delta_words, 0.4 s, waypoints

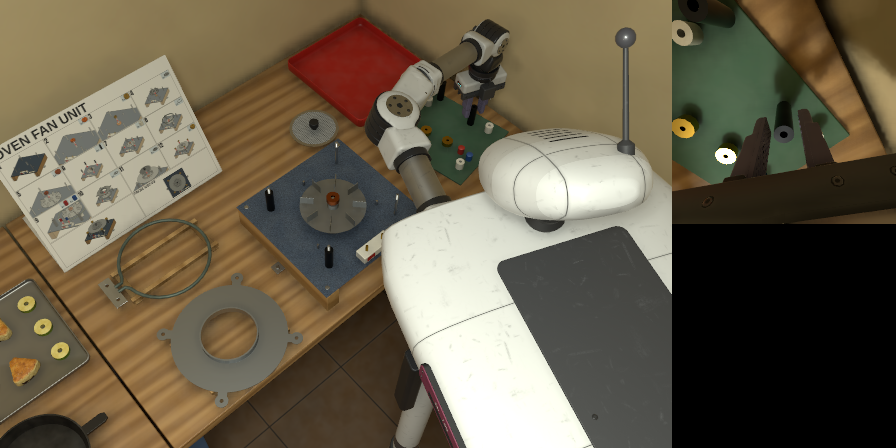R 338 1257 1196, 0 100 0, 93 0 37, 30. Base. Camera 1311, 0 83 56, 100 0 0

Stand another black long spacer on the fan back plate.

R close 30 B500500500
